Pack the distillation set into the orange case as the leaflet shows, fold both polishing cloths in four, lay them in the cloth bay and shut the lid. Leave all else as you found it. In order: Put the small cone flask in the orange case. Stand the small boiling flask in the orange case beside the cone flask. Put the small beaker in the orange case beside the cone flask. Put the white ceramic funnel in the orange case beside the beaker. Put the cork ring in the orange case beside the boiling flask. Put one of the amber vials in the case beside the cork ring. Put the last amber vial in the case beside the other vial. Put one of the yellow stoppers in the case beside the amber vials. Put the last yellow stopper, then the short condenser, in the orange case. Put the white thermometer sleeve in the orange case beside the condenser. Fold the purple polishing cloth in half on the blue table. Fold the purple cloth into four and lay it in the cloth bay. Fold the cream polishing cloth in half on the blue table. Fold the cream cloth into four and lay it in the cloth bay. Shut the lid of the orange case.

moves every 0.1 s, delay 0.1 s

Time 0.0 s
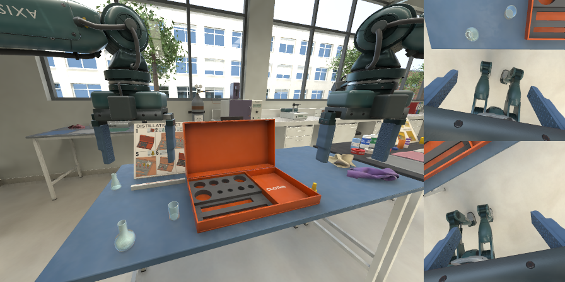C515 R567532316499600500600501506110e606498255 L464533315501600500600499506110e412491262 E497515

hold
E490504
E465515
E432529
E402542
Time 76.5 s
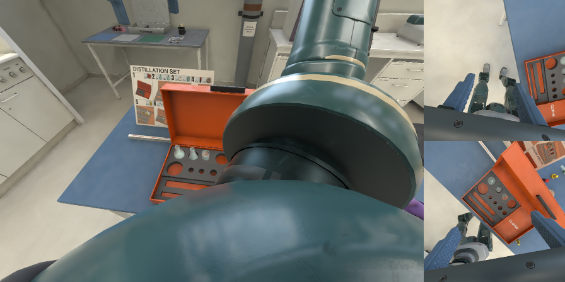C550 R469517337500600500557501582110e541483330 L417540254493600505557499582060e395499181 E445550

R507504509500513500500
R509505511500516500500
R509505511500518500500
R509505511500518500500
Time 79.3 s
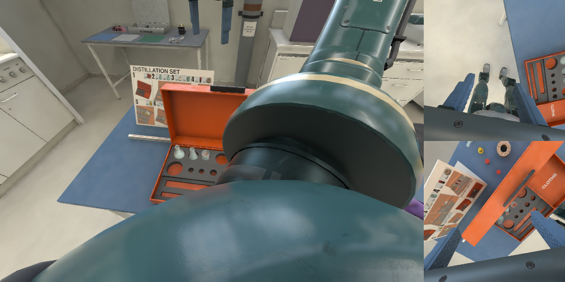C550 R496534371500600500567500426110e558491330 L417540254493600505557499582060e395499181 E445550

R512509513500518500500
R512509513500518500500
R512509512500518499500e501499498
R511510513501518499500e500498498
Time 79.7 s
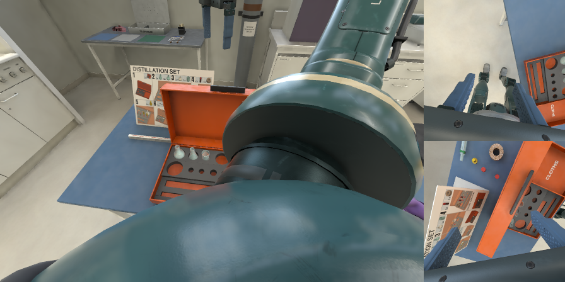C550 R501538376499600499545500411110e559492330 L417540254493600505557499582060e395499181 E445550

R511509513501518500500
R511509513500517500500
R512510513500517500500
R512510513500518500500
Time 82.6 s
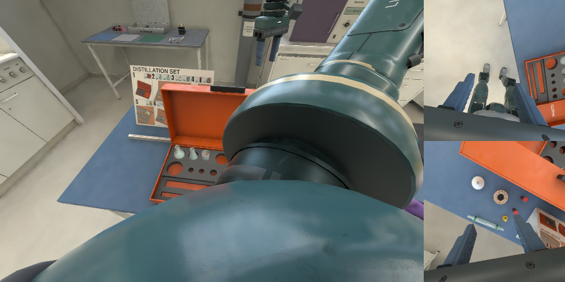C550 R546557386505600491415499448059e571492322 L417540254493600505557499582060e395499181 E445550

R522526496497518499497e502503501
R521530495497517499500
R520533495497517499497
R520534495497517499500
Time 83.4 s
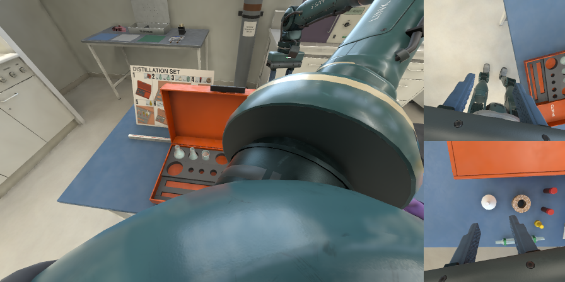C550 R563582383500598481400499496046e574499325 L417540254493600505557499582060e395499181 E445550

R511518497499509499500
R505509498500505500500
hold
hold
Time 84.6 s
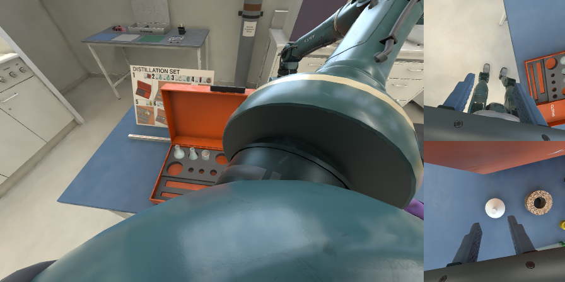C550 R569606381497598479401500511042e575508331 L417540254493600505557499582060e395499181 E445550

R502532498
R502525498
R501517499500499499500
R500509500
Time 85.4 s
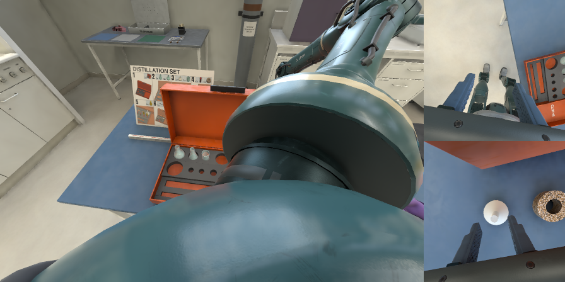C550 R570619380498598479401500511042e574517335 L417540254493600505557499582060e395499181 E445550

R500511500500500500492
R500517499
R500520499
R500517499501500500500
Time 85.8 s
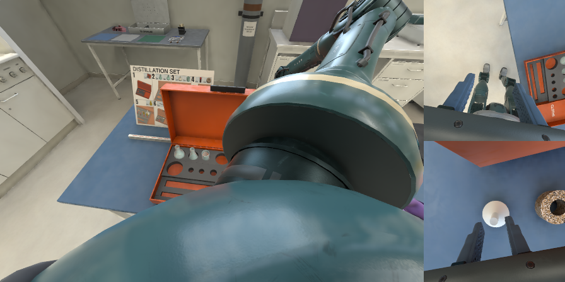C550 R570624380498598479401500511034e574519336 L417540254493600505557499582060e395499181 E445550

R500512500
R501506500
hold
hold
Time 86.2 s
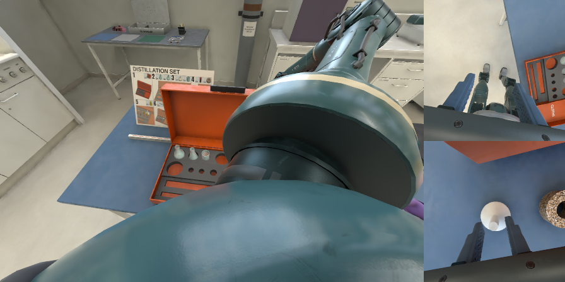C550 R570629380498598480401500511034e574523338 L417540254493600505557499582060e395499181 E445550

hold
R499500500500500500496
R498500499
hold
R500499500500500500496
hold
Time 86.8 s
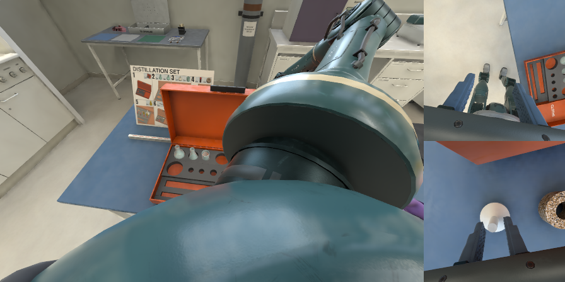C550 R570629380498598480401500511030e574523337 L417540254493600505557499582060e395499181 E445550

R500500500500500500496
hold
R500500500500500500496
hold
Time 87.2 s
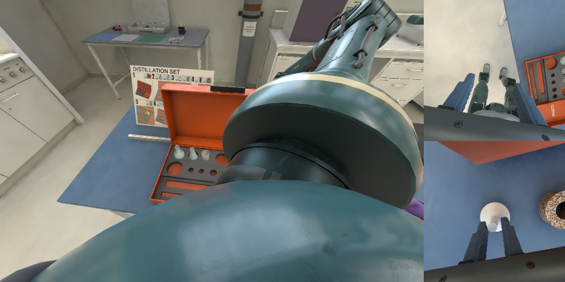C550 R570629380498598480401500511022e574522337 L417540254493600505557499582060e395499181 E445550

R500500500500500500496
hold
R500500500500500500496
hold
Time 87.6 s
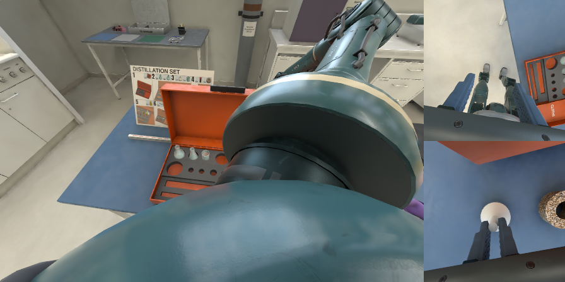C550 R570629380498598480401500511014e574522337 L417540254493600505557499582060e395499181 E445550

R500500500500500500496
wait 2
R500498500
R500495500
R501491501
R502489501
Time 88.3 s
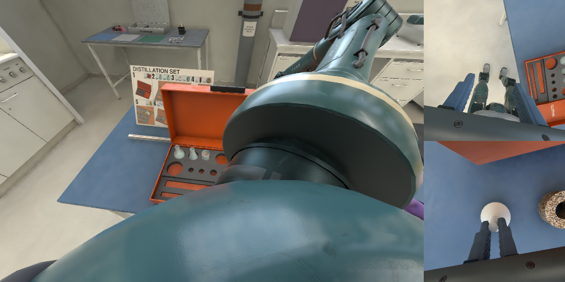C550 R570628380498598480401500511013e574522337 L417540254493600505557499582060e395499181 E445550

R503488500
R504487499
R509480499
R514474498
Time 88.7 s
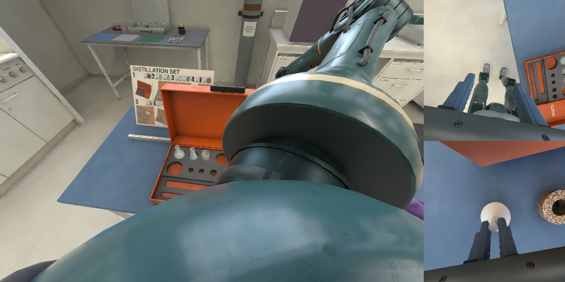C550 R571623380498598480401500511013e574518336 L417540254493600505557499582060e395499181 E445550

R519473495500501500500
R521477491499503500500
R521483488499508500500
R520489486500513500500
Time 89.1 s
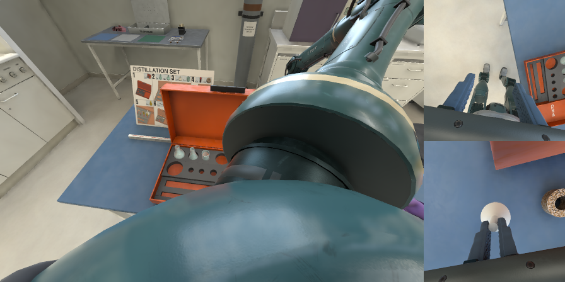C550 R578612378497598480401500513013e576511331 L417540254493600505557499582060e395499181 E445550

R520494483500515500500
R522495481500516500500
R522497480500516500500e509493486
R522497479500516500500
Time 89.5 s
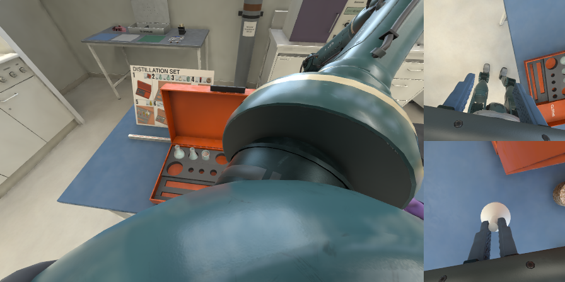C550 R587609371493598480406500533013e578507327 L417540254493600505557499582060e395499181 E445550

R519498478500516500500
R516498478500516499500
R511498476500516499500
R507498473500516500500
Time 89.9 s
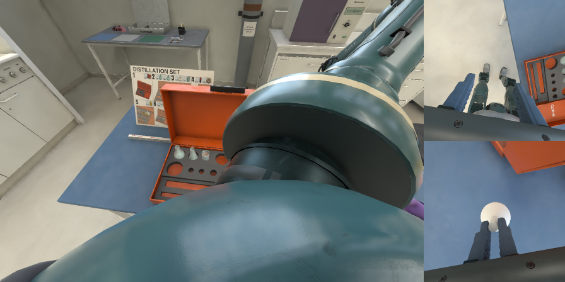C550 R596609362489598483416500555013e581504321 L417540254493600505557499582060e395500181 E445550

R501499470500516500500
R495500469500516500500
R492500468500515500500
R491500468500515500500
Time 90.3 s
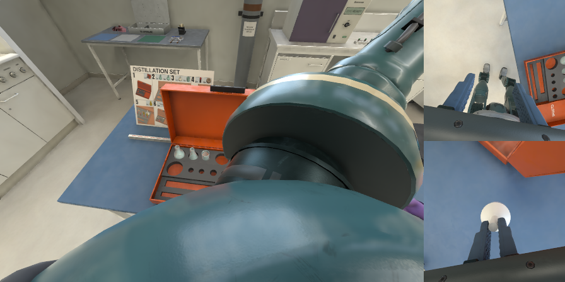C550 R596608350485598486432500573013e582498314 L417540254493600505557499582060e395500181 E445550

R491501467500516500500
R490501467500516500500
R490500468500515500500
R490500469500515500500
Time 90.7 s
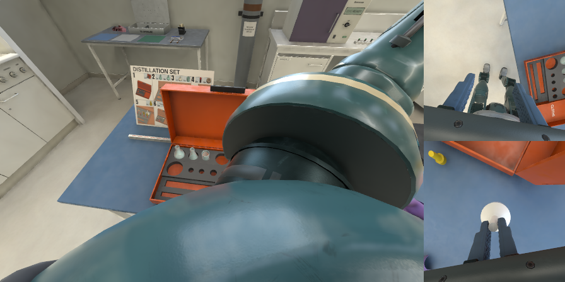C550 R593609336482598490451500587013e581492308 L417540254493600505557500582060e395500181 E445550

R489501471499516500500
R485501474499516501500
R479502479500514501500
R474502485500513500500
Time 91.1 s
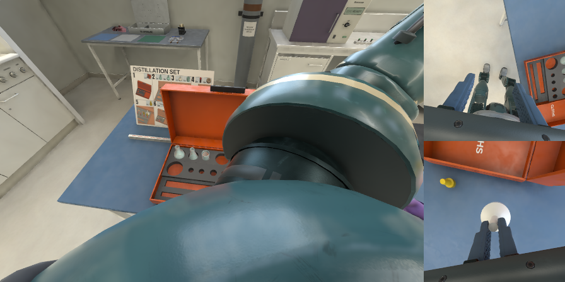C550 R588609324480598494472500596013e580487302 L417540254493600505557500582060e395500181 E445550

R469503492500512500500
R467503499500510500500
R466503502500509500500
R466503502500510500500
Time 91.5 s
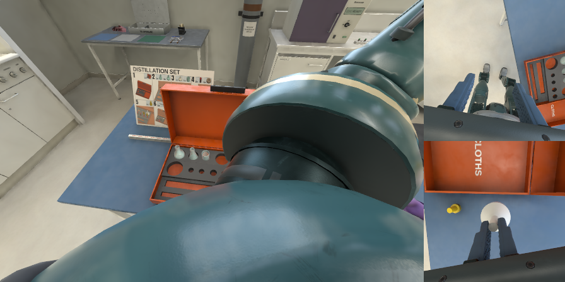C550 R575610320479598498490500599013e577484302 L417540254493600505557499582060e395499181 E445550

R465503502501510501500
R466502503501509501500
R466502504500509500500
R466502506500508500500
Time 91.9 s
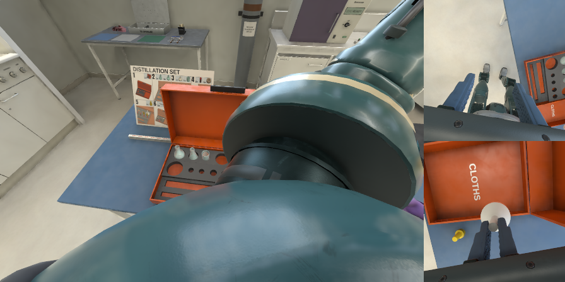C550 R561611320479598501504500600013e573484307 L417540254493600505557499582060e395500181 E445550

R466502509500505500500
R467502511
R468502513
R469502515500500501500
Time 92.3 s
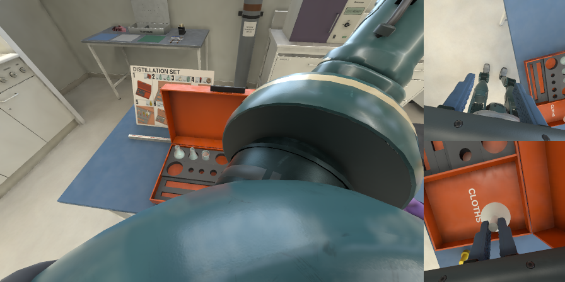C550 R547612323480598502512500599013e568484315 L417540254493600505557499582060e395500181 E445550

R469501515
R468501514
R467500511
R467500509
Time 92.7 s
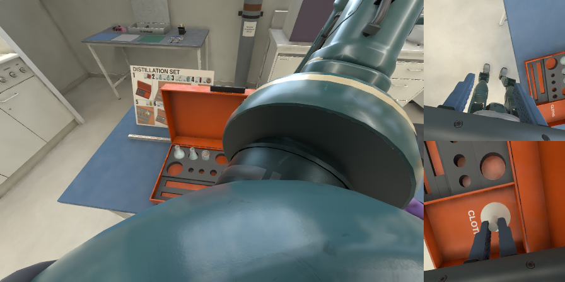C550 R533613329480598501512501599013e559486324 L417540254493600505557500582060e395500181 E445550

R466500507
R466500506501500501500
R465500506
R467501506
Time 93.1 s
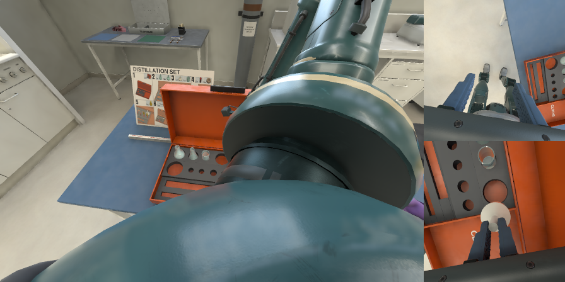C550 R519613332480598502512501599013e549487331 L417540254493600505557500582060e395499181 E445550

R473506505
R480511503
R489512502
R497510501
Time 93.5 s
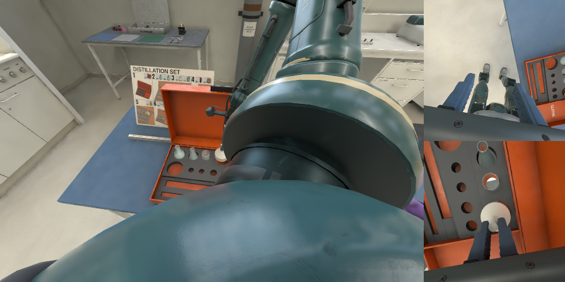C550 R507616334479598502512500599013e540490336 L417540254493600505557499582060e396499181 E445550

R500505500e500506504
hold
hold
hold
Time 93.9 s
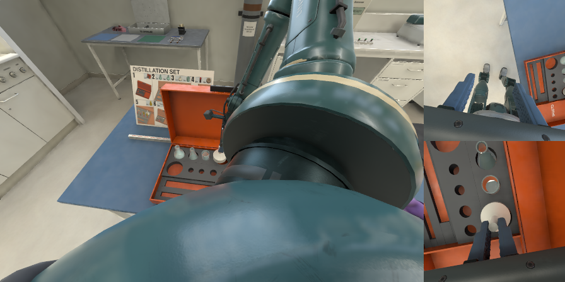C550 R506618334479598502512500599013e540493339 L417540254493600505557499582060e395499181 E445550

R504502501
R507505502
R507506502
R506505501
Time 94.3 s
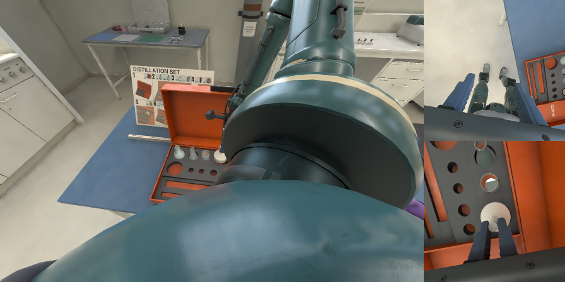C550 R508619334479598502512500599013e541494339 L417540254493600505557499582060e395500181 E445550

R503503500
R501501500
hold
hold
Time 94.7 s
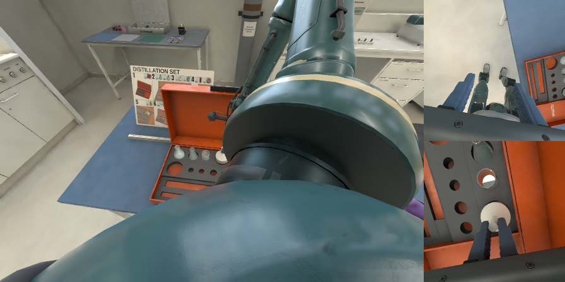C550 R509621335479598502512500599013e543496340 L417540254493600505557499582060e395499181 E445550

R500503500
R500506500
R500508500
R500507500
R500508500
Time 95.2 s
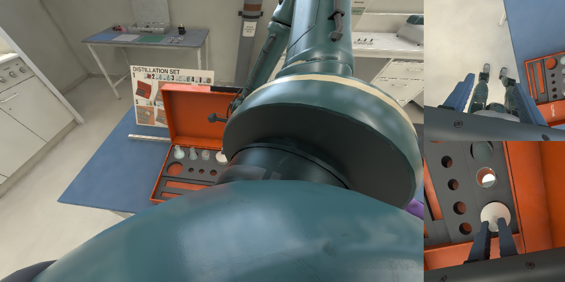C550 R509623335479598502512500599013e543498341 L417540254493600505557499582060e395499181 E445550

R500508500
R500508500
R500506500
R500504500
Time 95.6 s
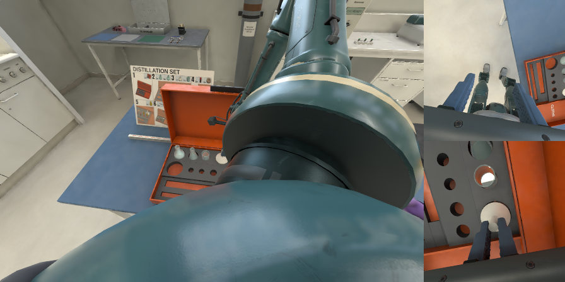C550 R509626335479598502512500599013e545502343 L417540254493600505557499582060e395499181 E445550

hold
hold
R500500500501500500519
hold
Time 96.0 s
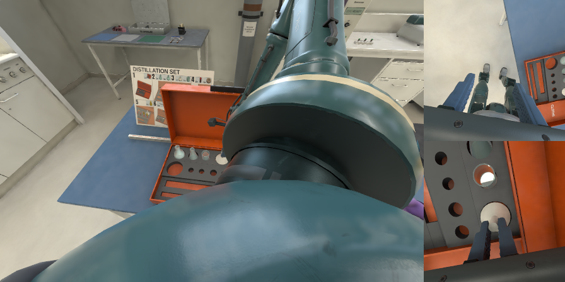C550 R509627335479598502512500599013e545503344 L417540254493600505557499582060e395500181 E445550

hold
hold
hold
hold
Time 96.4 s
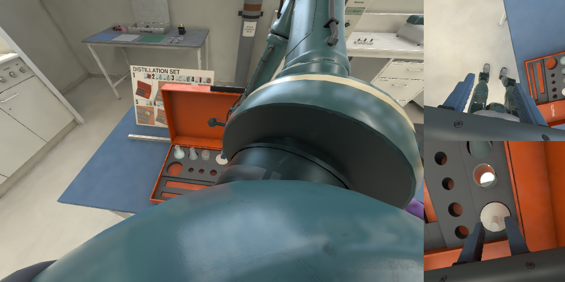C550 R509627335479598503512500599032e545504344 L417540254493600505557499582060e395499181 E445550

R501490499
R503480498
R508473496
R516471495499500499509
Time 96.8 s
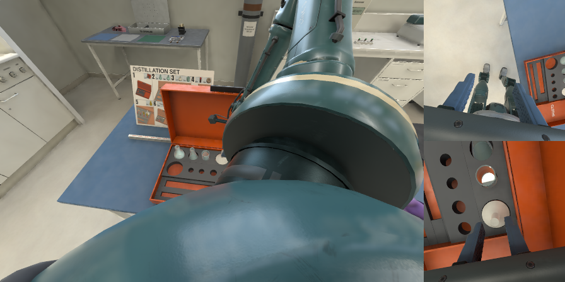C550 R510622334479598503512499599032e545499341 L417540254493600505557499582060e395499181 E445550

R527478492
R536489491499500500513
R540496490
R541499490499500500504
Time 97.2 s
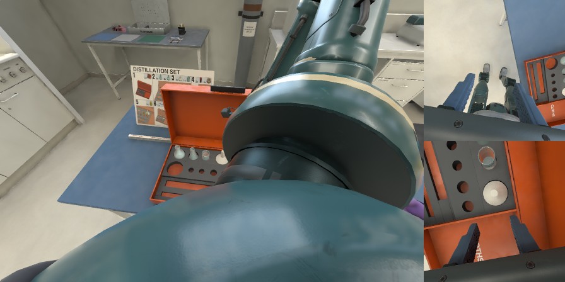C550 R523614331479598502512500599048e551488331 L417540254493600505557499582060e396500181 E445550

R540500488
R539500486500500499504
R539500486
R540501486500500499504
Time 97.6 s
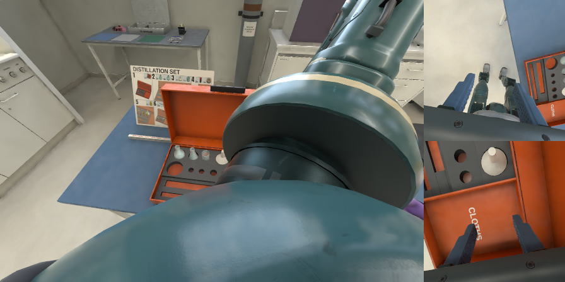C550 R539614326479598502512501599057e564487322 L417540254493600505557499582060e395500181 E445550

R541502487
R540503489499498499505
R541503493499494499500
R541503496500491499505
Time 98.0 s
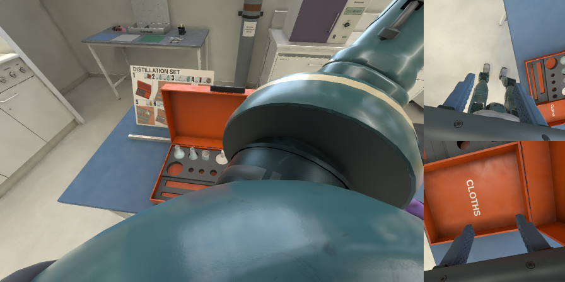C550 R556615322479598501509501600066e573487312 L417540254493600505557499582060e395500181 E445550

R541502497500489499500
R541502498499488499505
R541503500499488500500
R541503501500488500505e514510489
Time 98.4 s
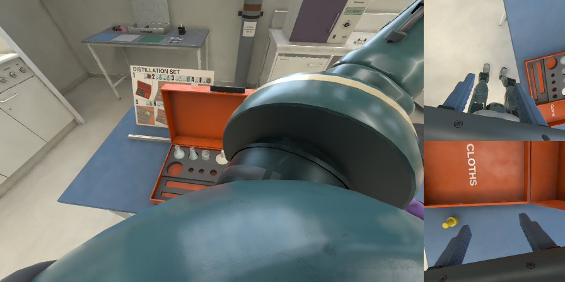C550 R573616321480598498493501600075e578488307 L417540254493600505557499582060e395500181 E445550

R539502505500488500500e513510491
R537501510500487500500e510511497
R530500516499486500500e507511504
R524498521499485500503
